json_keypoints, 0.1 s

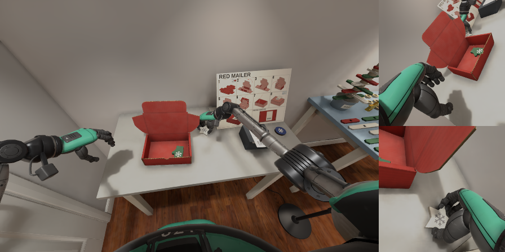R 580 -166 15, -4 4 -100, 68 73 0, 46, tips 15 16 124, 22 76 126, 4 79 125, -13 71 122, -27 73 109. L 400 258 173, 14 -12 -98, -74 64 -18, 53, tips 15 -13 124, 21 -81 125, 4 -81 125, -13 -81 122, -27 -83 109. Base. Head -8 46. Camera 98 -11 606, 66 -10 -75, -14 -99 1
{"right": {"points": [584.0, -170.4, 134.4, 556.9, -190.2, 14.5, 602.2, -141.7, 14.7], "thumb": [14.7, 16.0, 124.3], "index": [22.1, 75.6, 125.6], "middle": [3.6, 79.1, 124.8], "ring": [-12.8, 71.3, 121.8], "little": [-27.2, 72.7, 109.2]}, "left": {"points": [383.2, 272.7, 291.1, 372.4, 281.9, 166.5, 426.7, 235.0, 179.7], "thumb": [15.2, -12.6, 124.1], "index": [21.0, -80.5, 125.3], "middle": [4.3, -80.7, 125.2], "ring": [-12.7, -81.0, 122.0], "little": [-27.4, -82.9, 109.4]}, "base": [0.0, 0.0, 0.000], "head": [-0.140, 0.802]}

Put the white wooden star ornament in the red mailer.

{"right": {"points": [584.6, -171.1, 138.1, 561.8, -185.8, 18.4, 597.0, -148.1, 18.2], "thumb": [15.9, 33.7, 121.4], "index": [20.5, 63.7, 123.6], "middle": [4.6, 74.3, 124.7], "ring": [-12.8, 71.7, 121.8], "little": [-27.2, 72.5, 109.2]}, "left": {"points": [383.8, 272.5, 291.2, 372.9, 281.8, 166.6, 427.3, 234.8, 179.7], "thumb": [15.3, -12.4, 124.2], "index": [21.0, -80.7, 125.3], "middle": [4.3, -80.8, 125.2], "ring": [-12.7, -81.1, 122.0], "little": [-27.3, -83.0, 109.4]}}
